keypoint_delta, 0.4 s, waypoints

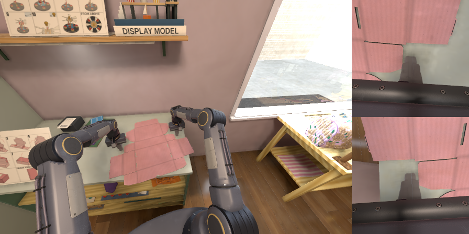R 8 686 606, 0 100 0, -95 0 -32, 0. L -377 686 474, 0 100 0, -95 0 -32, 0. Base. Head -18 40. Camera 708, 0 65 76, 100 0 0

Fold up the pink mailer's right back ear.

R500516500500499500500499500 L500515499495501500504501503 B500500500
